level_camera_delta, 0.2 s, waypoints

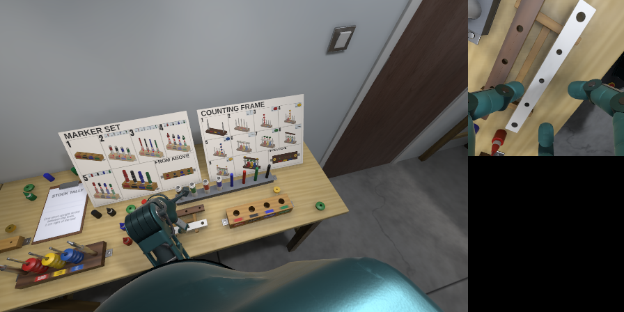R -208 662 226, 0 100 0, 26 0 -96, 56, tips 0 -36 152, 31 18 152, -31 18 152. Base. Head -35 52. Camera 1526, 0 79 62, 100 0 0

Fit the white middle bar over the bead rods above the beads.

R500511501500499500501t500500500i500500500m500500500 B500500500 E500500
